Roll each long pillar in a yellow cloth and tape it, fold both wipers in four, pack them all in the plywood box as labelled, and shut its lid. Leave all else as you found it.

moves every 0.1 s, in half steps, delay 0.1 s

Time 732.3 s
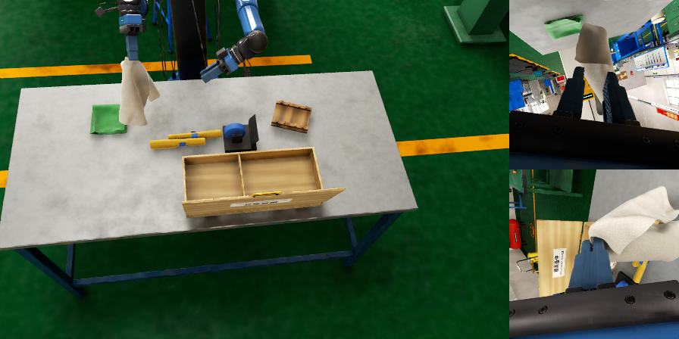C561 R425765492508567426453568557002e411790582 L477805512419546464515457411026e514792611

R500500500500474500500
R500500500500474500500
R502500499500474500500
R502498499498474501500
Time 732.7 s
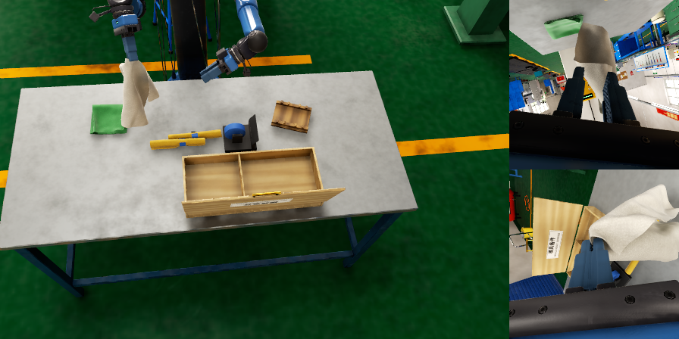C561 R425765492523567430443568547002e408789581 L477805512419546464515457411026e514792611

R500498500498474501500
R500498500500474500500
R500500500500474500500
R500500500500474500500
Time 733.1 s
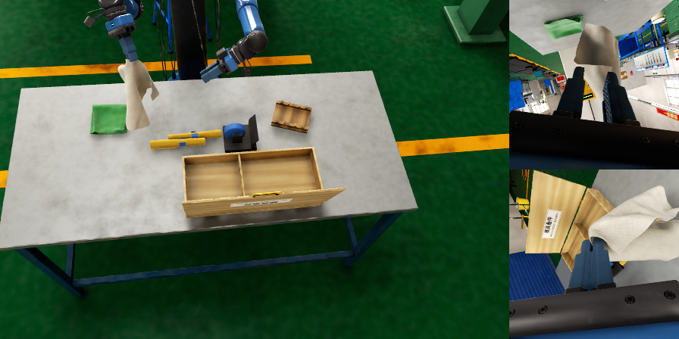C561 R425765492536567435435568534002e406789579 L477805512419546464515457411026e514792611

R500500500500474500500
R500498500500472500500
R501498502500472500500
R501500502500474500500
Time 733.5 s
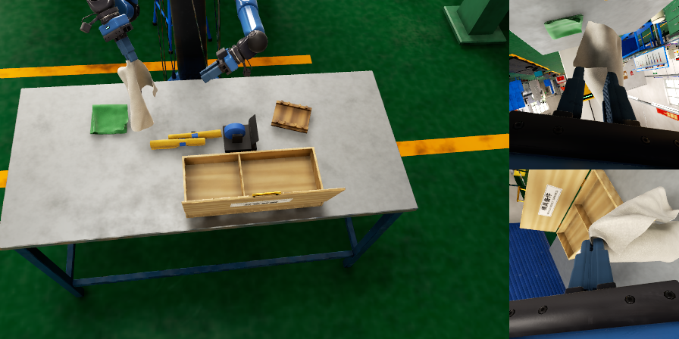C561 R425765492549567444429568520002e403787575 L477805512419546464515457411026e514792611

R498500501500474500500
R498498501500474500500
R499498503500474500500
R498500501500474500500
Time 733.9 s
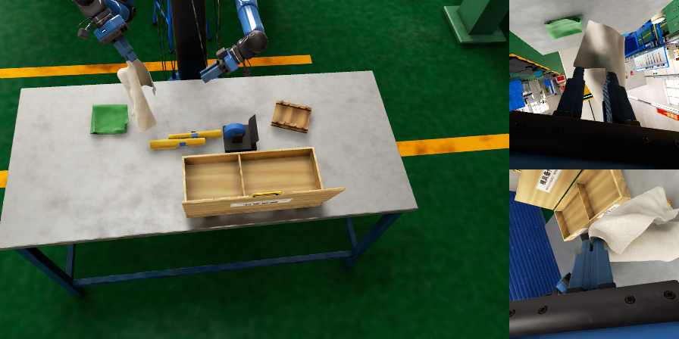C561 R425765492559567455427568506002e400786570 L477805512419546464515457411026e514792611

R498500501500474500500
R499498503500476500500
R501500502500480500500
R502502499499486498500
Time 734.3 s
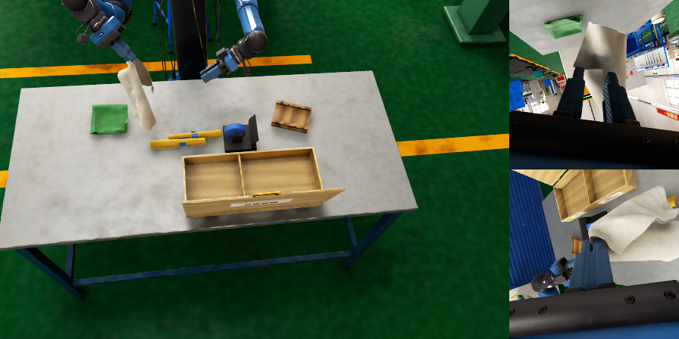C561 R425765492566567466427568493002e398784566 L477805512419546464515457411026e514792611

R502502499499492498500
R500500500
hold
hold
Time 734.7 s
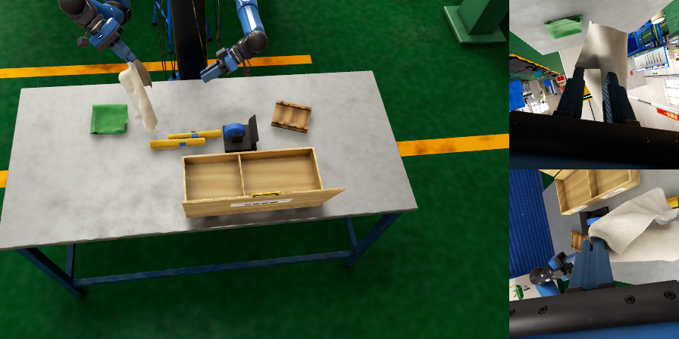C561 R425765492568566468428569490002e398783565 L477805512419546464515457411026e514792611

hold
hold
hold
hold
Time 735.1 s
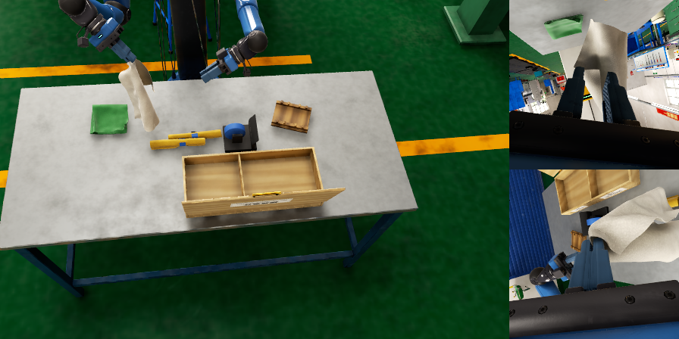C561 R425765492568566468428569490002e398783565 L477805512419546464515457411026e514792611

hold
hold
hold
hold
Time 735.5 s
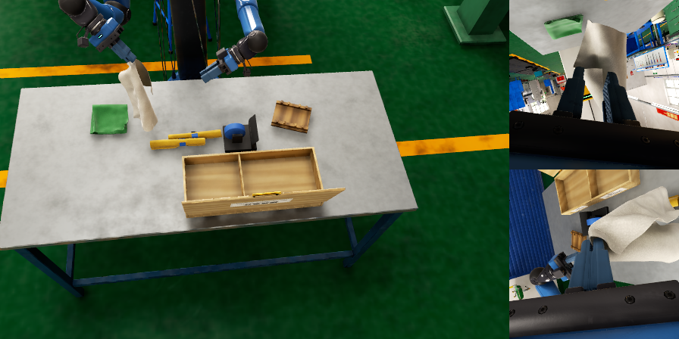C561 R425765492568566468428569490002e398783565 L477805512419546464515457411026e514792611

hold
hold
hold
hold
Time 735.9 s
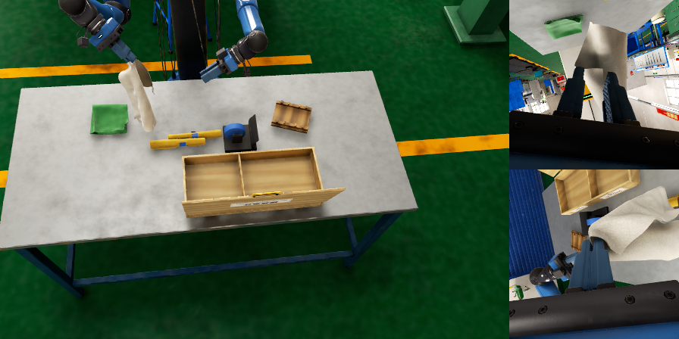C561 R425765492568566468428569490002e398783565 L477805512419546464515457411026e514792611

hold
hold
hold
hold
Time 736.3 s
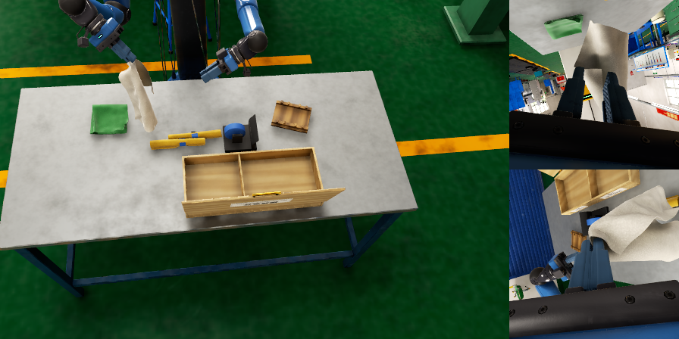C561 R425765492568566468428569490002e398783565 L477805512419546464515457411026e514792611

hold
hold
hold
hold
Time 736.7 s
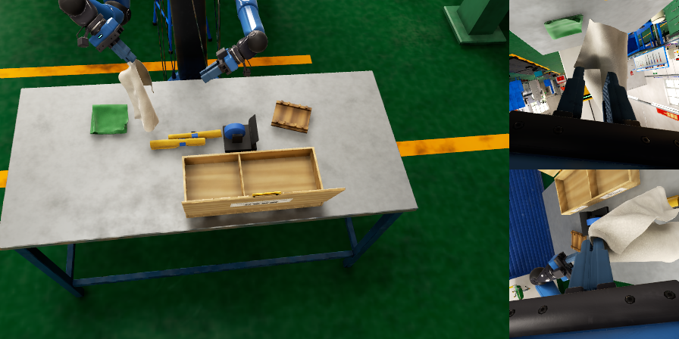C561 R425765492568566468428569490002e398783565 L477805512419546464515457411026e514792611

hold
hold
hold
L500500500501500502500
R508500502 L499502498501504502500
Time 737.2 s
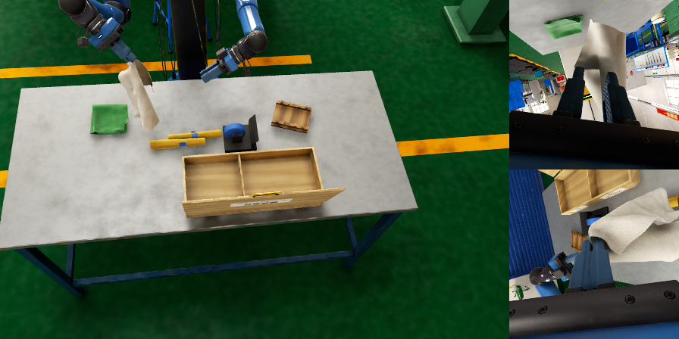C561 R425765492568566468428569490002e398783565 L477805512419546464515457411026e514792611

R517502507500498500500 L498502496504510503500
R526506511501494502500 L497502495508516502500
R536510512501494502500 L497504495508520502503
R538510511500494500500 L496504493508520502500
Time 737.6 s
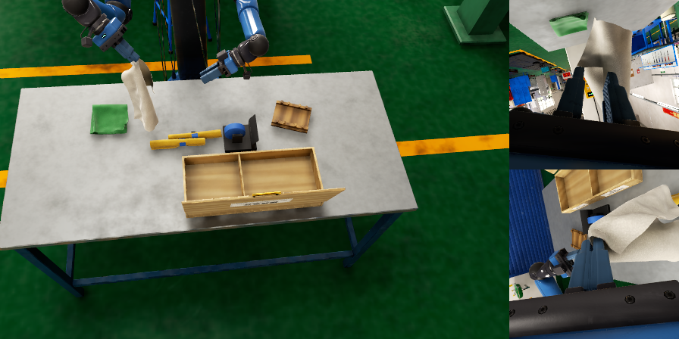C561 R429766494568567470428568489002e400784567 L477805511415545473508461408026e516790604

R539510513500494500500 L498504492511520503500
R540508515500494500500 L497504495511522503500
R538508516500492500500 L497502495509522504500
R538508516499490498500 L499502494508522502500
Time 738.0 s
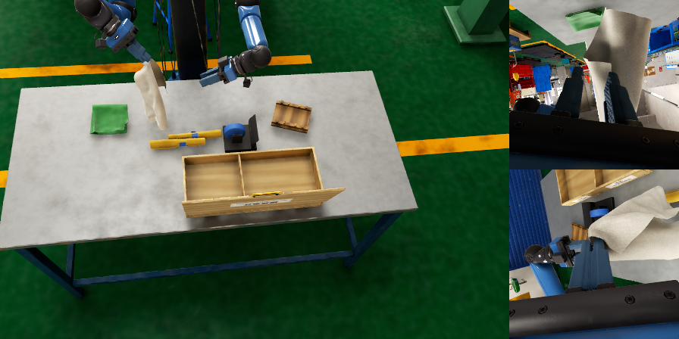C561 R438769497569567473428568486002e403785569 L476807510411544491494468405029e517787592

R538508516499486498500 L499504494508522502500
R537508518500484500500 L498504492510520501500
R536508521500484500500 L498504492511520503503
R536506521500484500500 L499504494509522504500
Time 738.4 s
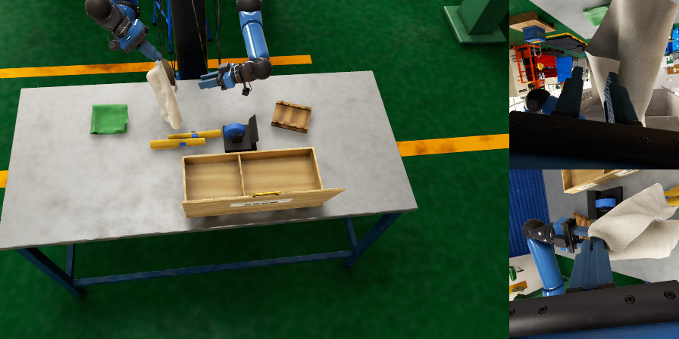C561 R446770500572567480430568478002e406786570 L476807508410542508479474406029e518782581

R536506521500486500500 L499504494508522502504
R530504518500488500500 L501502493510520501500
R521502514500492500500 L501502493508520502500
R510500506499496498500 L500502496505516502500
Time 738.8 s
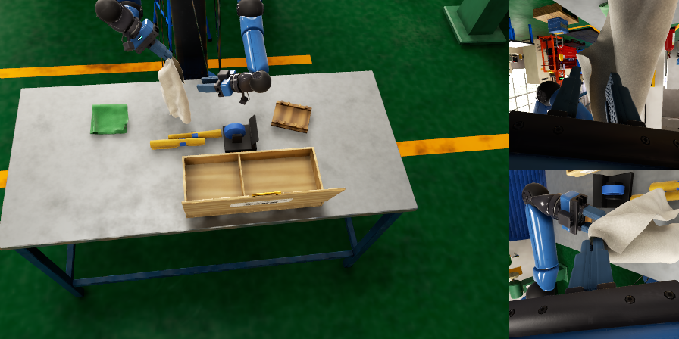C561 R454772504573567487432568472002e408786571 L476808506411538526465480408033e519774568

R501500502499498498500 L499500498505512502500
L499500498
hold
R501498502
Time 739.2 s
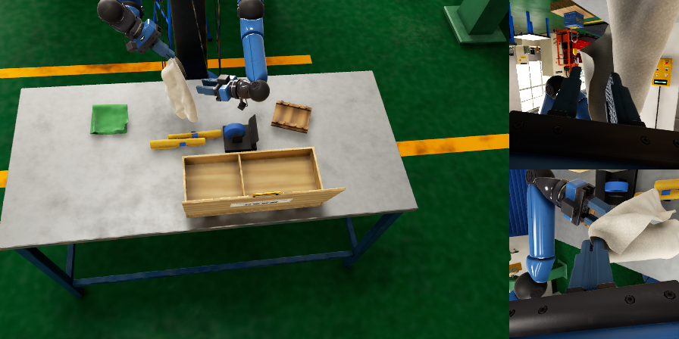C561 R454772505574567488433568471002e408786571 L475809506413536534458483411033e519770564

hold
hold
hold
hold
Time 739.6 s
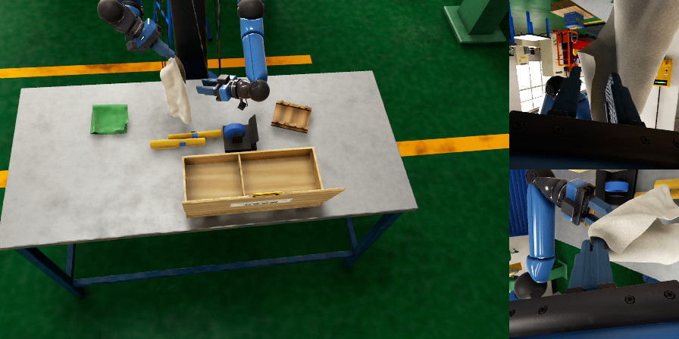C561 R454772505574567488433568471002e408786571 L475809506413536533459482411033e519771564

hold
hold
hold
hold
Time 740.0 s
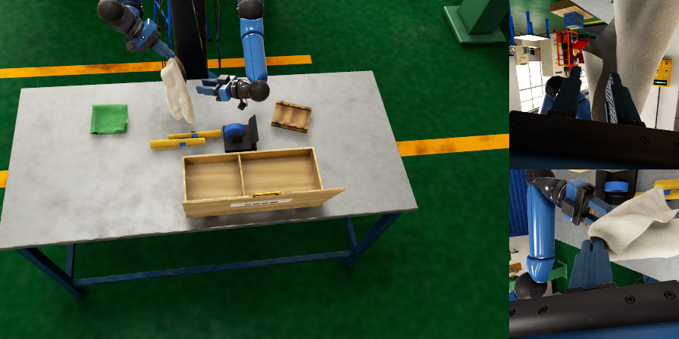C561 R454772505574567488433568471002e408786571 L475809506413536533459483411033e519771564

hold
hold
hold
hold
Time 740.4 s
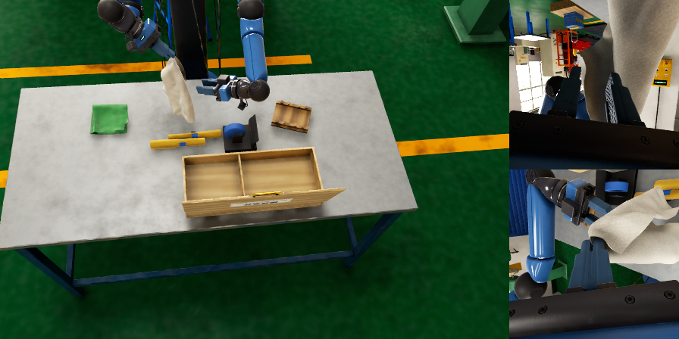C561 R454772505574567488433568471002e408786571 L475809506413536533459482411033e519771564

hold
hold
hold
hold
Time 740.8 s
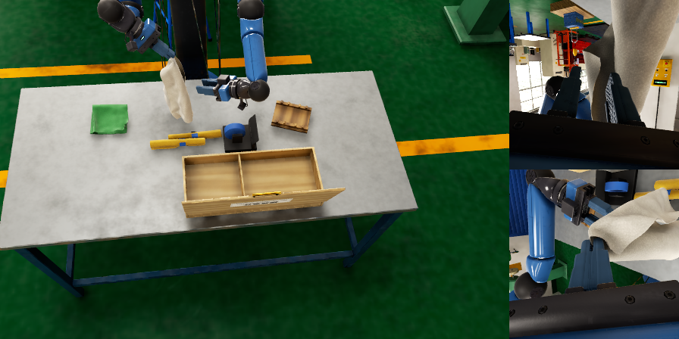C561 R454772505574567488433568471002e408786571 L475809506413536533459482411033e519771564

hold
hold
hold
hold
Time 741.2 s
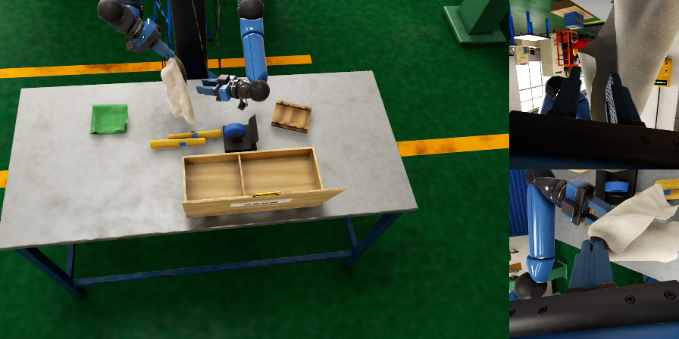C561 R454772505574567488433568471002e408786571 L475809506413536533459482411033e519771564

hold
hold
hold
hold
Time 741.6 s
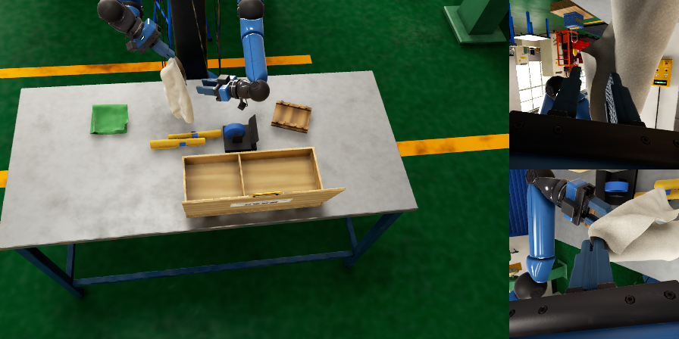C561 R454772505574567488433568471002e408786571 L475809506413536533459482411033e519771564

hold
hold
hold
hold
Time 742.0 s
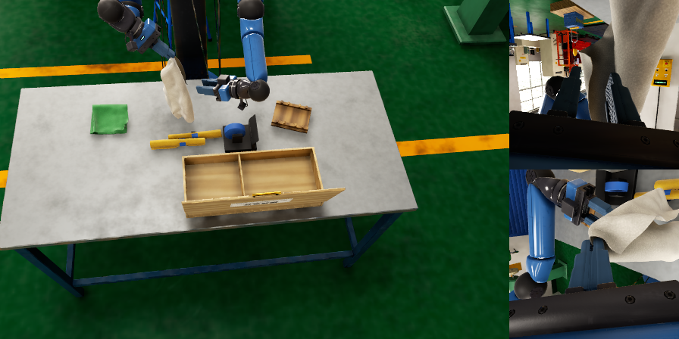C561 R454772505574567488433568471002e408786571 L475809506413536533459482411033e519771564

hold
hold
hold
hold
